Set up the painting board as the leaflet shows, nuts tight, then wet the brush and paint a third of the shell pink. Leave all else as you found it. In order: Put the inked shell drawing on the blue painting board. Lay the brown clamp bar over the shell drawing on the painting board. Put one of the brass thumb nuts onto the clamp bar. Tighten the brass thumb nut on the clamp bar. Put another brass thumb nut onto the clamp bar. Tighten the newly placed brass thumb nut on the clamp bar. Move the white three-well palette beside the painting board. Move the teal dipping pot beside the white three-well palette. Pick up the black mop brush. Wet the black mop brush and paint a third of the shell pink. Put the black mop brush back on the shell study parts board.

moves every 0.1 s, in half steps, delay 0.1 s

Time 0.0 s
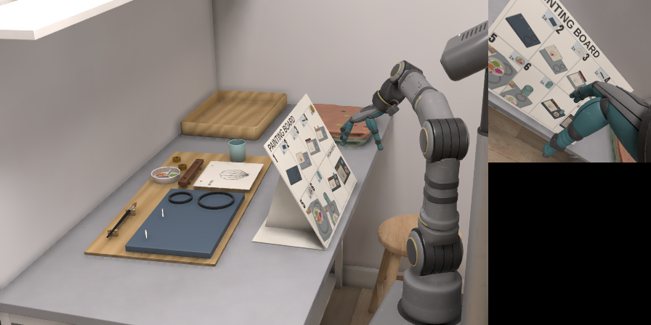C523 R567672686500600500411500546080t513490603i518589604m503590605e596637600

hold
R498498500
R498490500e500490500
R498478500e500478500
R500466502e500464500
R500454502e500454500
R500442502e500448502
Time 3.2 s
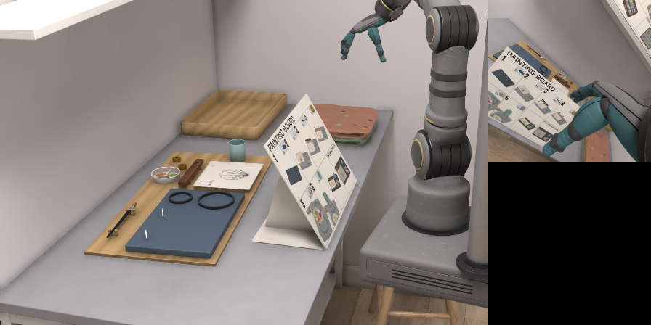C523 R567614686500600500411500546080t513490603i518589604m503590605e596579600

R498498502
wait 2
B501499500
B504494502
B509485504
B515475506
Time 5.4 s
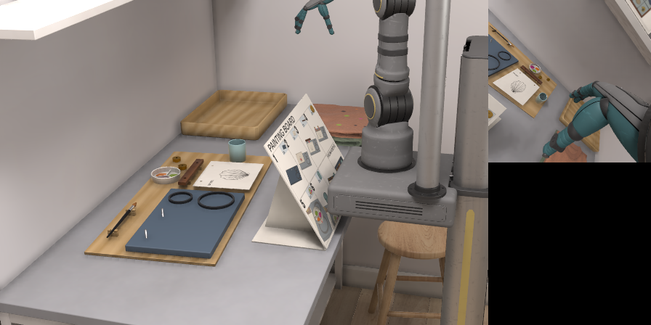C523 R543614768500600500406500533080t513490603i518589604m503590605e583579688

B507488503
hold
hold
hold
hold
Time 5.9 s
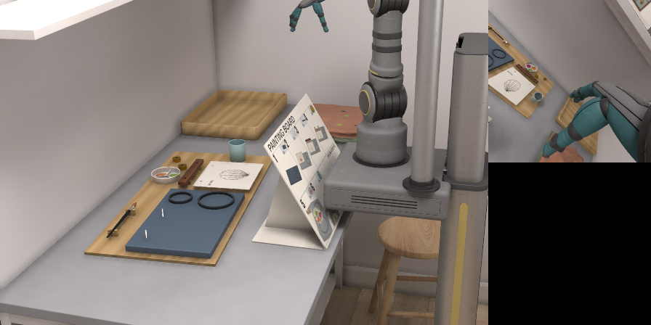C523 R541614772500600500405500532080t513490603i518589604m503590605e582579691

hold
hold
hold
Ri501500500m501500500
Ri502500500m502500500
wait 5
R485510496t500504501i500492501m500495500
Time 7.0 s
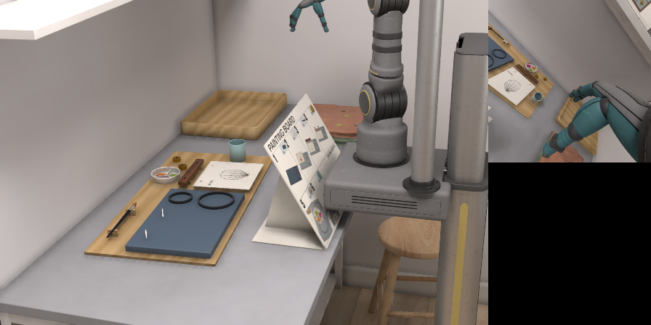C523 R541614772500600500405500532080t513490603i520589604m505590605e582579691

R467522492500500498500t500510501i500487501m500489500
R437544481499498494500t500511501i500486501m500488500
R412562474497498492500t500513500i500489500m500488500
R393578466497496490500t500511500i500496500m500489500
R381586464497496490500t500504500i500497500m500495500
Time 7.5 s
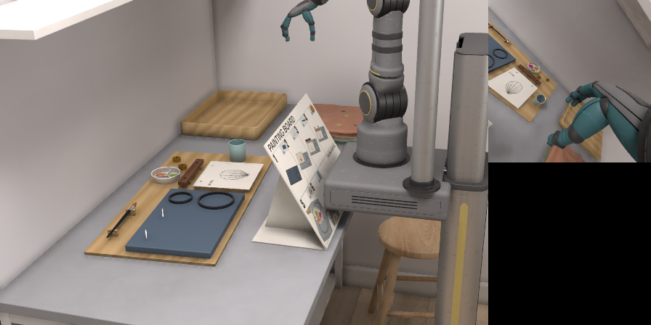C523 R531621769503600499405503532058t513503605i520572606m505575605e582579690

R376590460497496490500t500501500i501500500m500499500
R374590460497496490500t500508500i500495500m500497500
R374590460497496490500t500502500i500499500m500498500
R374592460499496490500t500507500i500497500m500495500
R374592460499498492500t500498500i500501500m500499500
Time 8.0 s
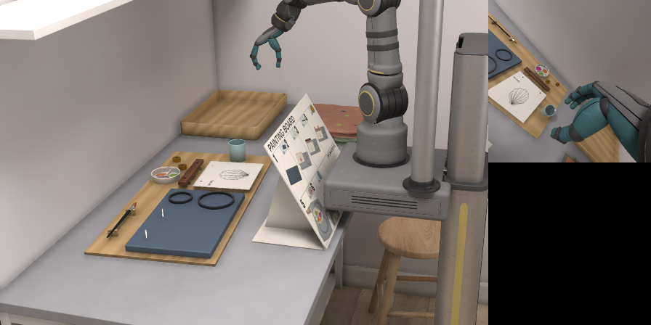C523 R505640761511599496405512529046t513511605i520569606m505569605e575579698

R376594460499498492500m500501500
R383596463497498492500i500501500
R396602468497496492500t500499500m500501500
R410610474
R423618481500498496500
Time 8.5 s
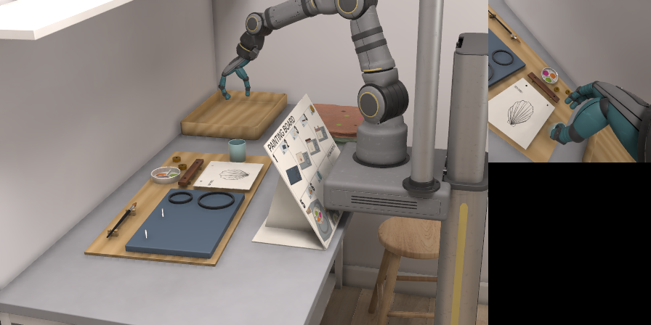C523 R483660753517598495405518526048t513509605i520570606m505570605e562584711

R434624486500498496500
R436626487500498496500
R440626489500498496500
R440626489500500496500
R442622489500500496500
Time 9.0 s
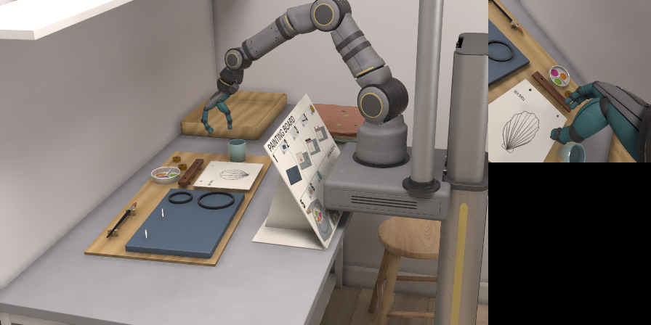C523 R471682751520598494406521525048t513509605i520570606m505570605e550592717

R444616490500498496500
R455596493500498496500
R467572496
R482542498
hold
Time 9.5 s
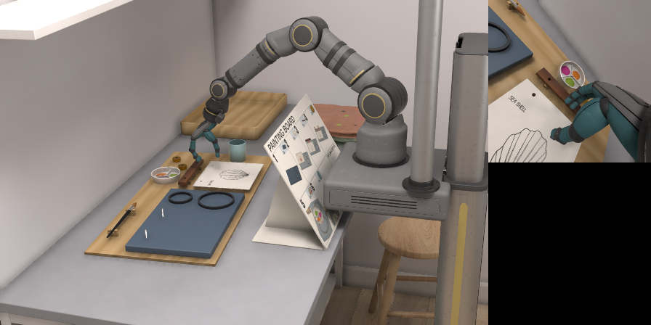C523 R462703748524597494406524524048t513509605i520570606m505570605e536607722

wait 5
R500498502
hold
hold
R502506500
R502516500
R504530500
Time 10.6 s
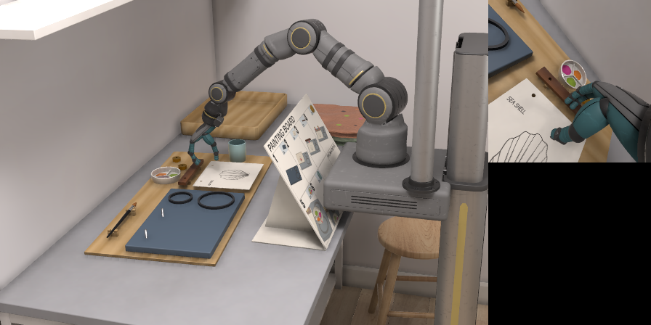C523 R461704748523597494406524524048t513509605i520570606m505570605e535608722

R504540500
R506540499
R508534499
R518522496
R526512495
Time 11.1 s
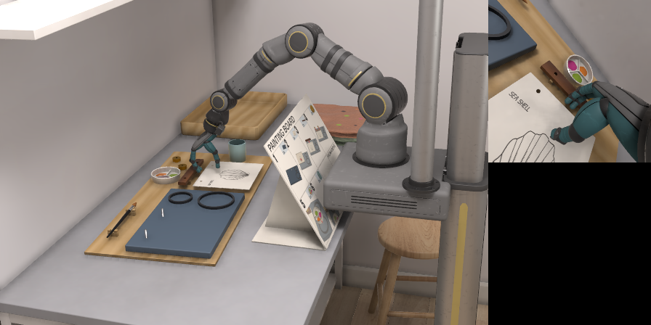C523 R462710748523597494406524524048t513509605i520570606m505569605e534611723

R537510492
R539502491
R539500491
R533498492
R523490493i500499500
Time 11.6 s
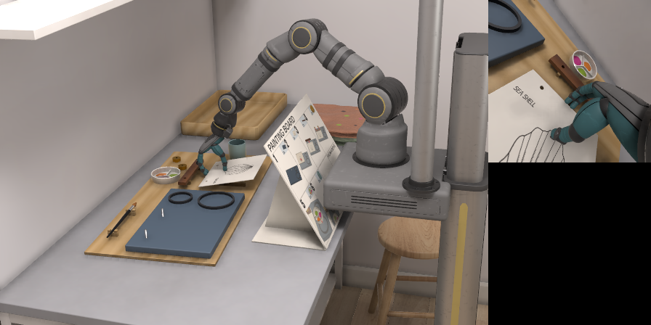C523 R468711747522597494406523524049t513509605i520570606m505571605e536607723

R514478496500496498500
R507464495500482496500m500499500
R509458493502464496500
R518464484503436492500
R528474479503412492500
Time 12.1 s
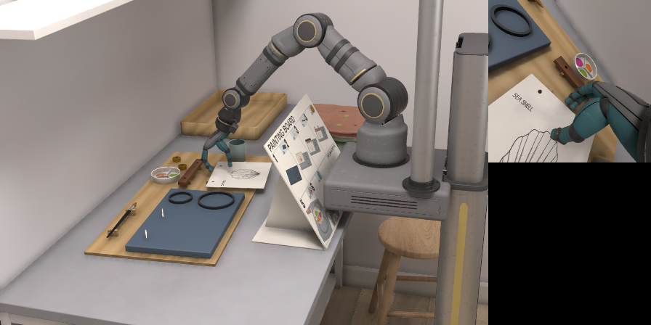C523 R472706745525597497404525514048t513509605i520570606m505569605e542603724

R535484472505394489500
R539490471505384487500
R541494469505380487500
R541494469505378487500
R547496470507378489500
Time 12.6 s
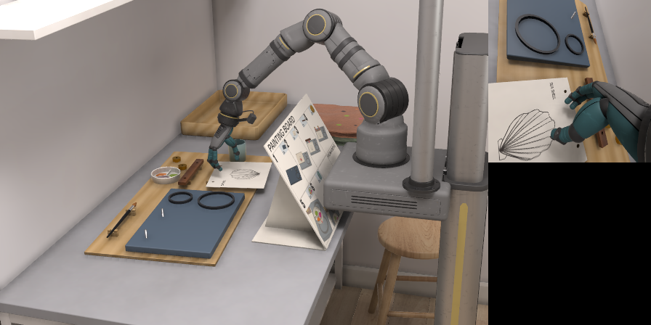C523 R479703740525594521422533447048t513509605i520570606m505569605e547605732

R553498474509378489500
R564502478513380492500
R570506482517380494500
R577508485520380498500e532474498
R579510487522380499500e536472496
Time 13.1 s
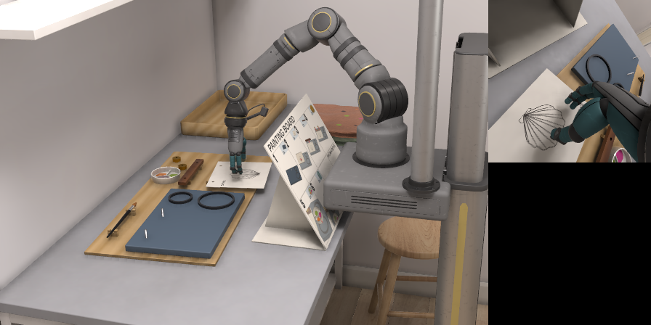C523 R490703736503590542488542410048t513509605i520570606m505569605e551603733

R573512491520384500500
R566514492516388500500
R550516496510396501500
R536518498506406499500
R522516499502426500500
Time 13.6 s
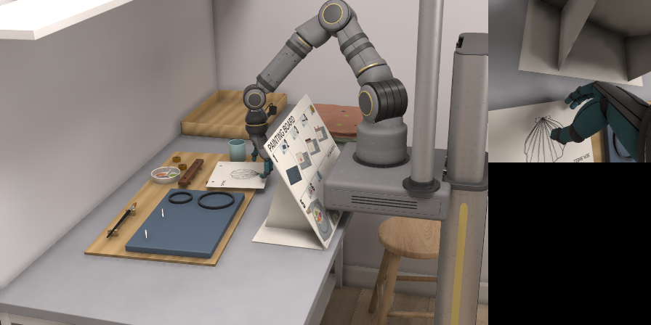C523 R502706734467585541552553433048t513509605i520570606m505569605e558599733

R514512500500446498500
R506508501500468500500
hold
hold
R500500500
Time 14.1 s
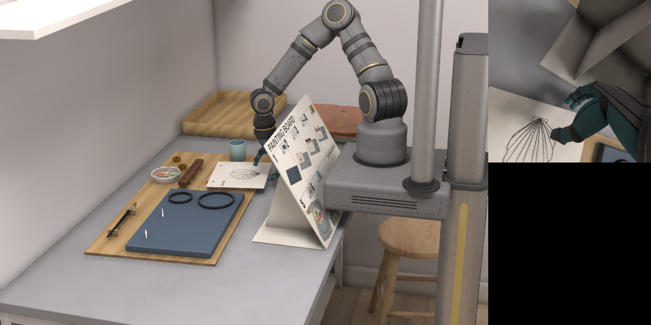C523 R504708734456585530570553452048t513509605i520570606m505569605e559599734

hold
R500498500
R500502502500498500500
R501510506502494502500
R499518512505490505500
R498524516505486509500
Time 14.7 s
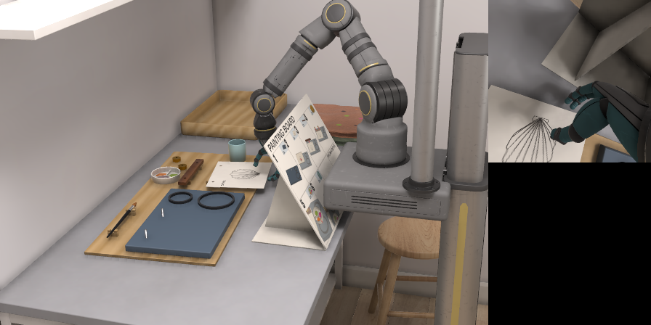C523 R504709735455584530571554455048t513509605i520570606m505569605e559599734

R490524515507488511500
R481516512508492513500
R475508507508496513500
R474502505505498511500
R480500502505498509500
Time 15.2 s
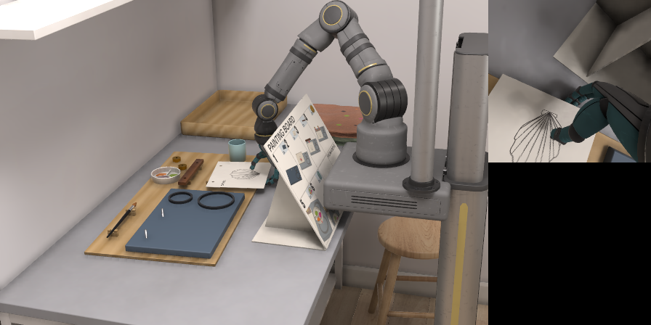C523 R500712737446579531568562461048t513509605i520570606m505569605e557600734

R488500501503500506500
hold
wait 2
R500494500502500500500t500502500i500498500m500498500
R500486500t500507500i500493500m500492500
R500476498506500499500t500511500i500489500m500488500
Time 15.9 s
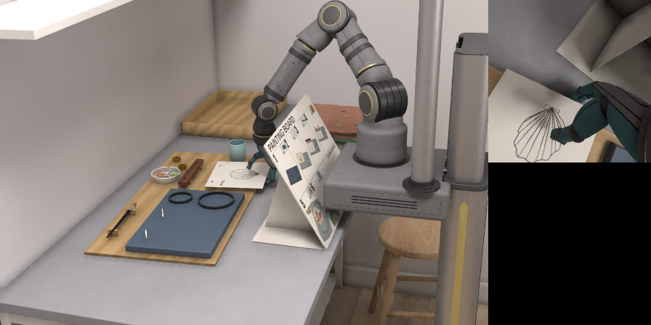C523 R499712737444577532567564462046t513510605i520569606m505568605e557600733

R500470498508500501500t500511500i500488500m500488500
R498466496510500501500t500511500i500491500
R498464496510500501500t500504500i500493500m500495500
R496464496510500499500t500504500m500497500
R496464496510498499500t500503499i500497499m500499499
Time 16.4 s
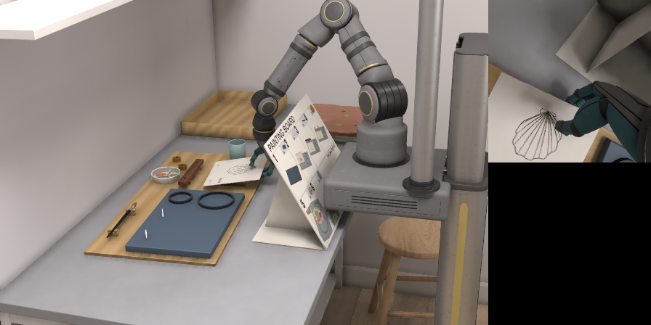C523 R498707737444575536567566466020t513523605i520556606m505555605e558596730

R494468497508498499500t501513496i499492498m500493498
R496474498506498499500t500502500i500499500m500499500
hold
hold
hold
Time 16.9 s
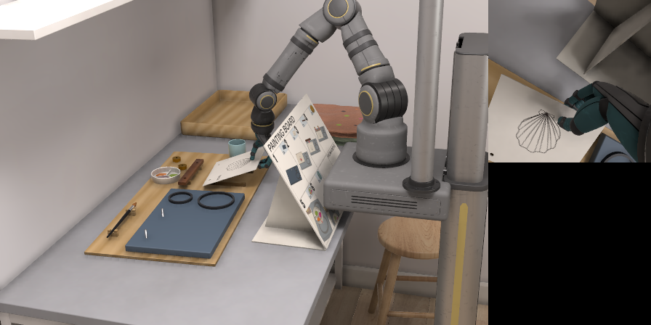C523 R498701736444573539567568470012t513528604i520552605m505552605e559592726

hold
Rt500503500i500496500m500498500
Rt500505500i500494500m500495500
Rt500505500i500494500
Rt500505500i500493500m500495500
Rt500505500i500494499m500495500
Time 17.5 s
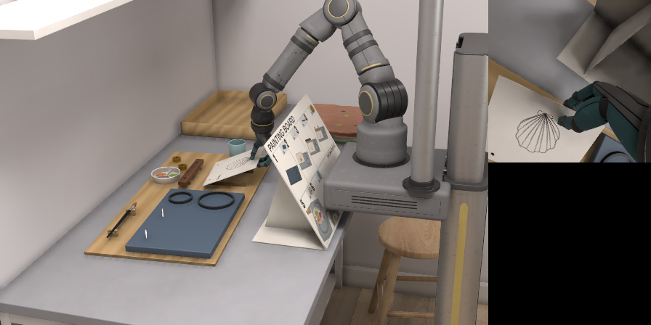C523 R498700736444573539567568470004t513531605i520547606m505548605e559592726

Rt500505500i499497499m500495500
Rt500503499i499496499m500499500
Rt501507498i499495499m500499499
Rt501511496i498492498m500497498
Rt501514495i497491497m500496498
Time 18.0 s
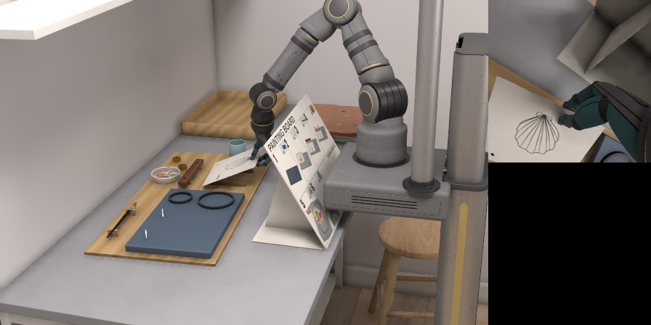C523 R498700736444573539567568470000t512532605i521545606m505544605e559592726

Rm500497498
Rt502513495i498492497
R500498500
R496494500504500500500
R492486501506498503500
R486474502513494507500
R480462502517492510500
R476450503518492514500
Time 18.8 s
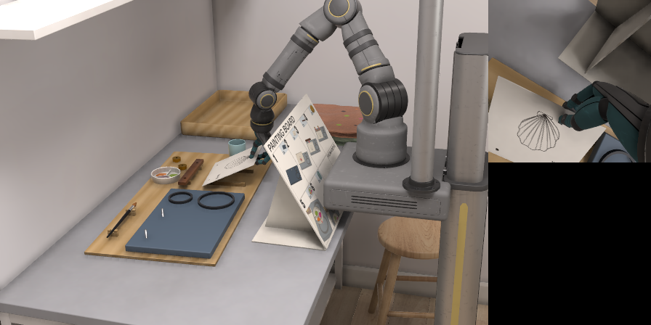C523 R497699736442571541566570473000t513533605i521543606m506544604e559591724

R474440503516494520500
R478432501509498527500
R482424500504500532500
R484420502498502534500
R484420502496504537500
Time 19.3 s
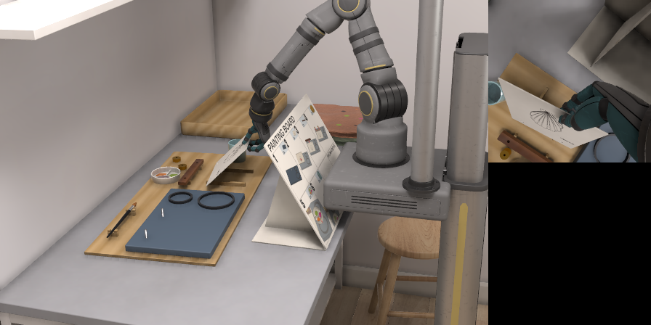C523 R492686737432558545556581482000t512533604i520542606m506544604e564585714

R486432502496504533500i498496498m499497499
R488446501497502527500
R492466501
R494482501499500508500
hold
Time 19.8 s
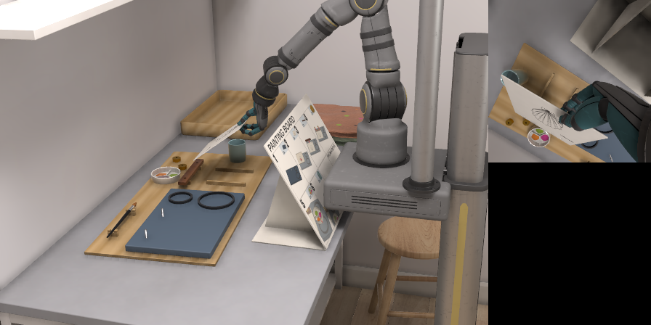C523 R489673737422543545538590479000t512533604i520543605m505544604e572580701

hold
hold
R500500502
B500503500
B499511500
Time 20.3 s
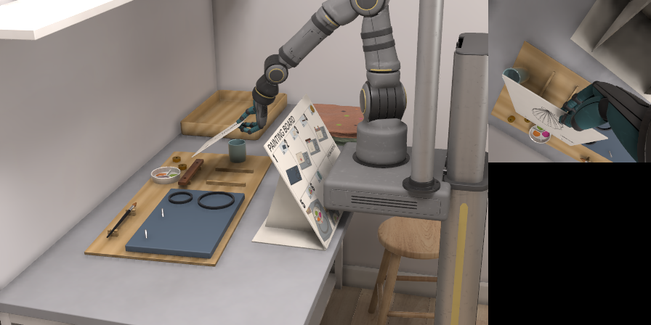C523 R489672737422543545537590479000t512533604i520543605m505544604e572580700

B498522500
B498535500
B497546500
B496555500
B495562501
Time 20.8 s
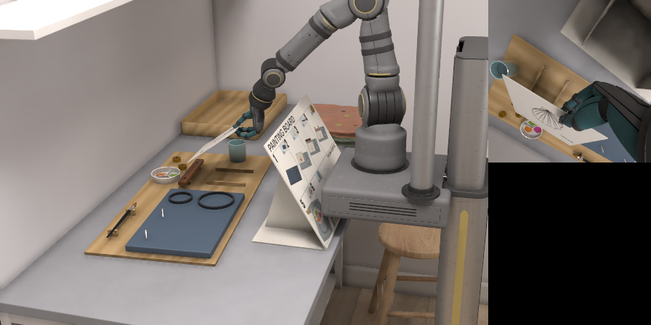C523 R485672724422543545537590479000t512533604i520543605m505544604e569580688

B495567501
B495569500
B495569500
B496566500
B496561500
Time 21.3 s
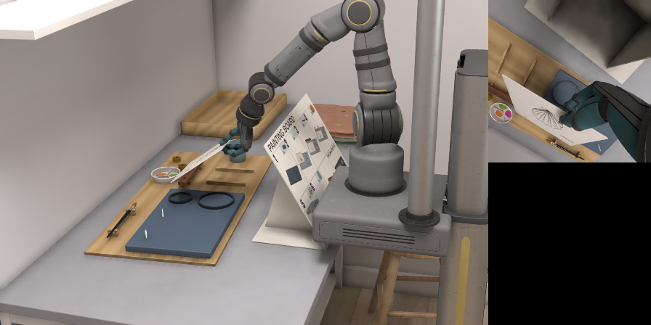C523 R476672688422543545537590479000t512533604i520543605m505544604e559580648

B496554500
B497545500
B498534500
B498522500
hold
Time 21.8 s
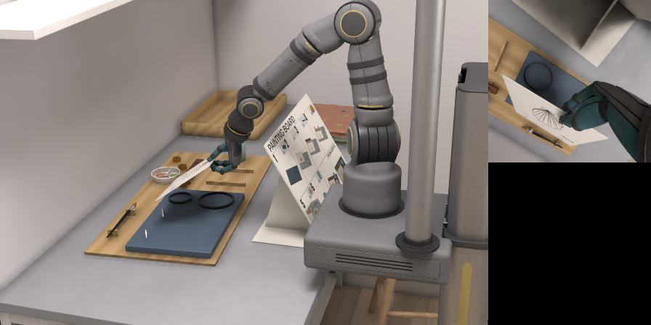C523 R470672665422543545537590479000t512533604i520543605m505544604e554580628

hold
hold
hold
hold
hold
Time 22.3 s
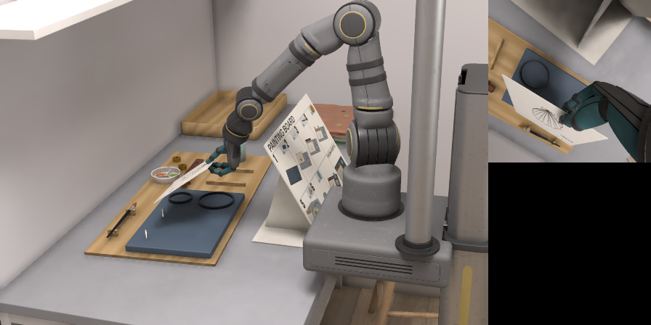C523 R470672664422543545537590479000t512533604i520543605m505544604e554580628

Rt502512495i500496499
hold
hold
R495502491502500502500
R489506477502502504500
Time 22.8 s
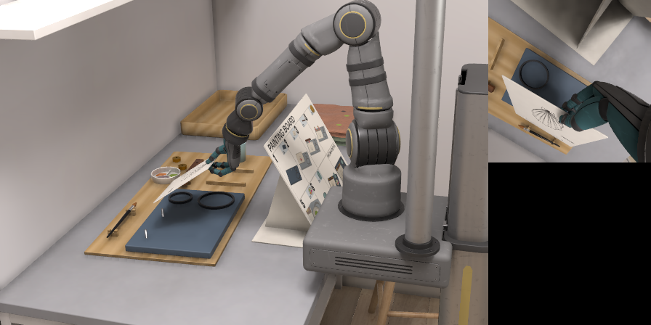C523 R470672664422543545537590479000t512533604i521543606m505544604e554580628

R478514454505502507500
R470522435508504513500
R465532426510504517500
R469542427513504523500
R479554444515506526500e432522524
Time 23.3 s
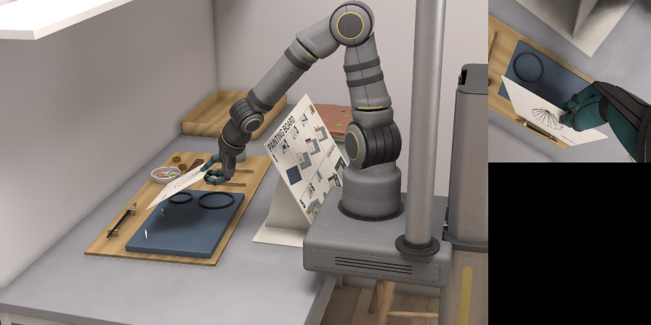C523 R465676654420535549531594483000t512534604i521543606m505545605e548581629

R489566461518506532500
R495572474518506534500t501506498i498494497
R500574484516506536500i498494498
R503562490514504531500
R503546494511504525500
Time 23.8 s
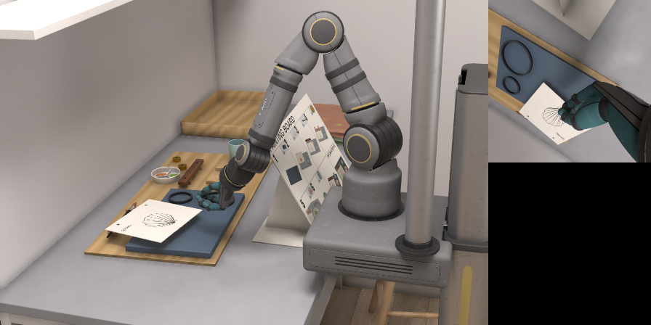C523 R464689647418513556511599494000t513538603i521542605m505544604e531590639

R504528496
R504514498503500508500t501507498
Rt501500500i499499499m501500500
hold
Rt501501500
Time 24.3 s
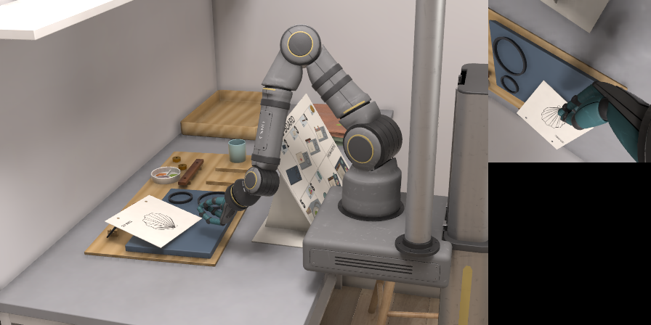C523 R464693646418503556502600498000t512537603i520541605m505544605e525595642

Rt501502500m500499500
R494496499498500496500t500499500i501504501m500502501
R485490492493500491500t500482503i504519504m501516504
R468482482486502480500t500462501i503539502m502532503
R446472470472506471500t501457499i502541500m499540500
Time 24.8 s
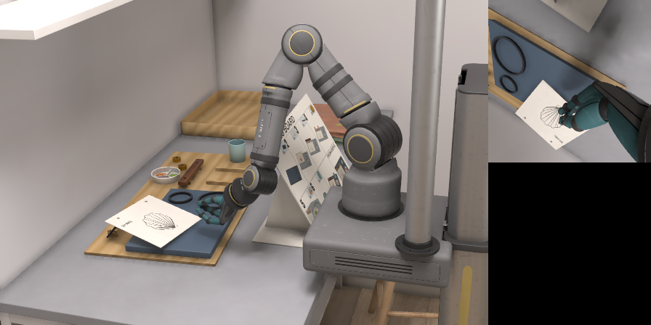C523 R463693645418509557507600495024t512521606i523556608m507559608e527593641

R423468459456514469500i500531496
R406472451439524475500i497519496m498517497e498502502
R396480452428536484500e475530531
R394492458420548491500e460554555
R393498464417554496500e453572564
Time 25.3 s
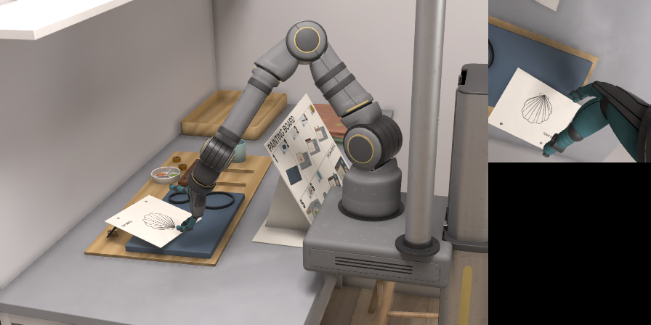C523 R446689637432543560517588456080t513490603i520588605m505589606e526595642

R395502466415558498500e449584562
R396502470415560500500e448592556
R396504472415562500500e449598546
R396506474417562500500e450604536
R396506474417562500500e450606522
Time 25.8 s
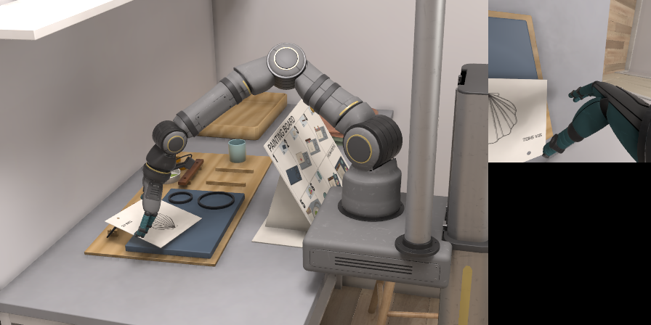C523 R425690630456576548489549413080t513490603i520588605m505590606e515612652

R400508476417560500500
R403508477419558499500
R415510480428552501500
R434508484443542499500
R456508489462530499500
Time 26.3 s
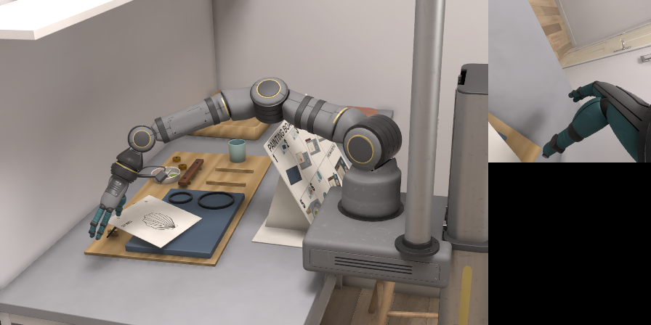C523 R407692625469594517455501411080t513490603i520588605m505590606e506632652

R477504495478516501500
hold
hold
hold
hold
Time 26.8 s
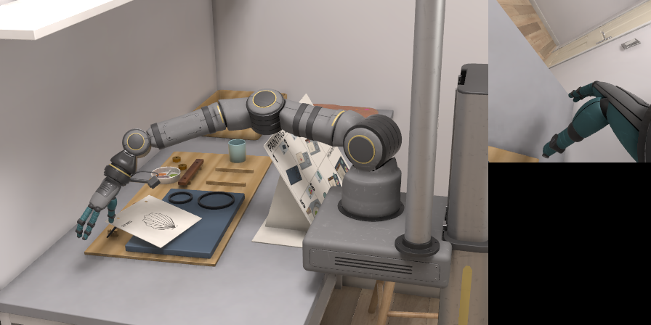C523 R404693623470595510448493415080t513490603i520588605m505590606e505635651

hold
R500500500
Re494482487
Re493470479
Re493460471
Re494462468
Re492466467
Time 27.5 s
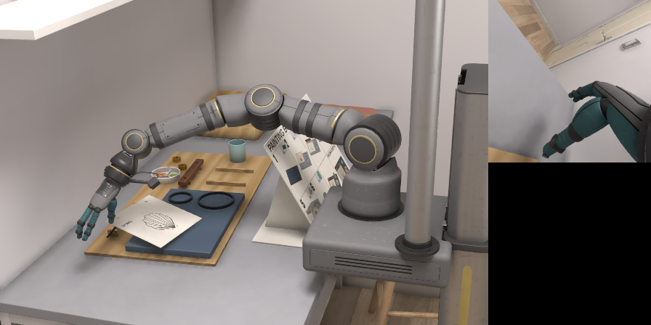C523 R404693623470595510449493415080t513490603i520588605m505590606e505632648

Re494470464
Re494472462
R500496500e491476461
Re491478459
Re491482457
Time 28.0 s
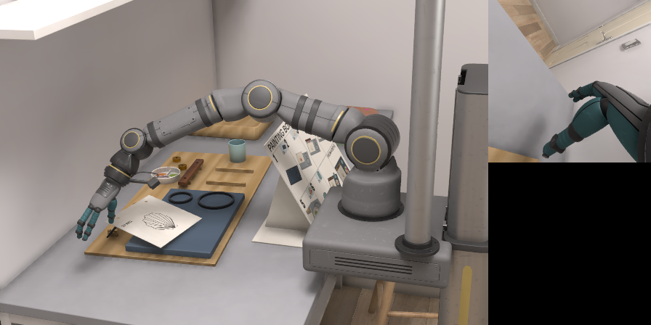C523 R404693623470595510448493415080t513490603i520588605m505590606e503625640

hold
hold
hold
hold
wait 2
B500498500
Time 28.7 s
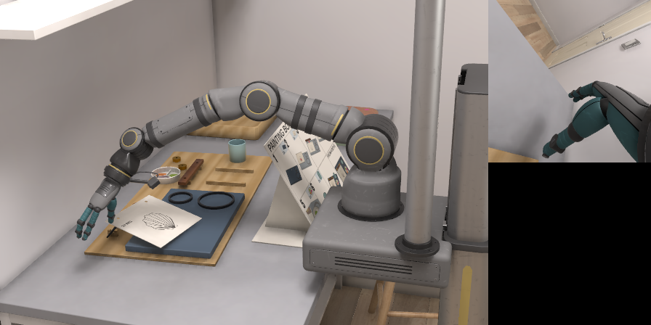C523 R403693623470595510448493415080t513490603i520588605m505590606e502623636

B501495500
B501494500
hold
hold
B501499500
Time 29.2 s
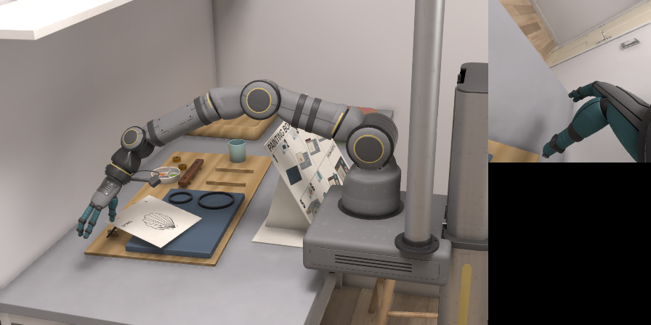C523 R404693625470595510448493415080t513490603i520588605m505590606e503623638

B501497500
B501495500
B501494500
B501494500
B501493500
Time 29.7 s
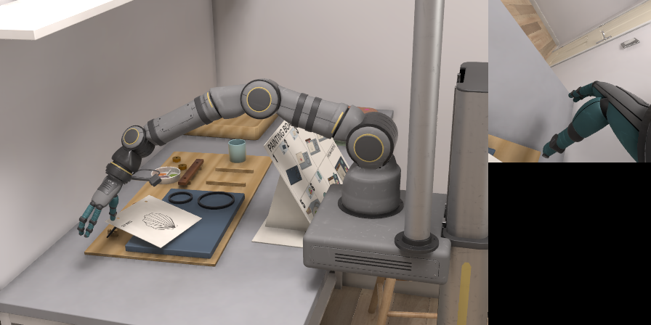C523 R404693627470595510448493415080t513490603i520588605m505590606e503623639

B501492500
B502492500
B502491500
B502490500
B502490500
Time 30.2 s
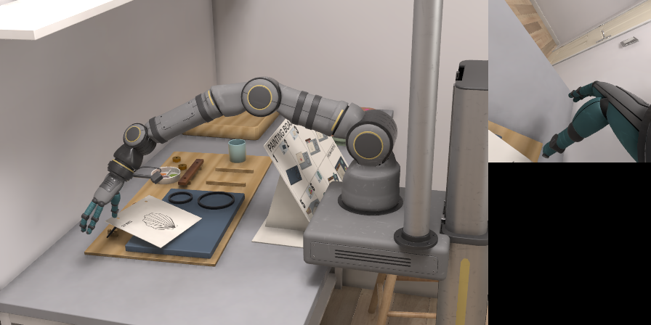C523 R404693631470595510448493415080t513490603i520588605m505590606e503623643

B502490500
B502489500
B502488500
B502489500
B502489500
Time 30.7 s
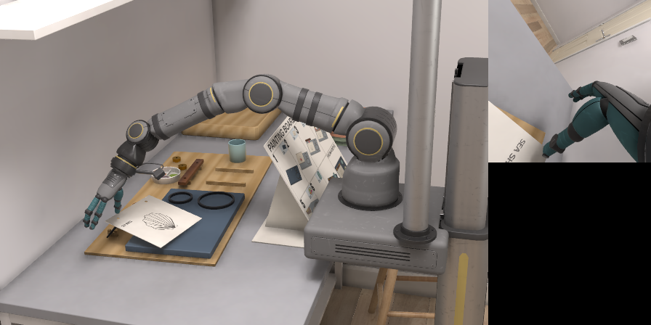C523 R405693637470595510448493415080t513490603i520588605m505590606e504623649

B502489500
B503489500
B502490500
B502490500
B502491500
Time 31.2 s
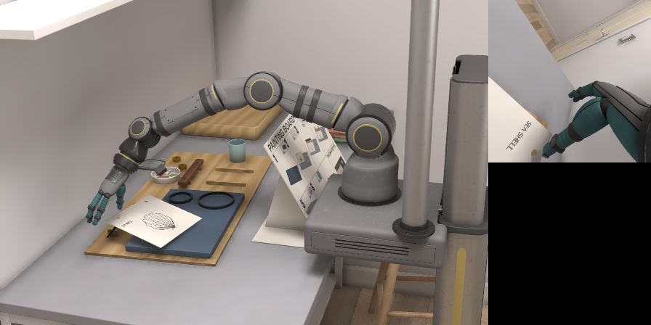C523 R406693643470595510448493415080t513490603i520588605m505590606e505623655

B502491500
B501492500
B501493500
B501494500
B501495500
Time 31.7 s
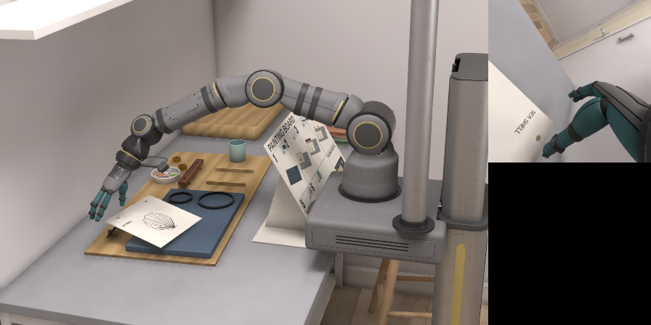C523 R407693647470595510448493415080t513490603i520588605m505590606e505623659

B501495500
hold
B501498500
hold
hold
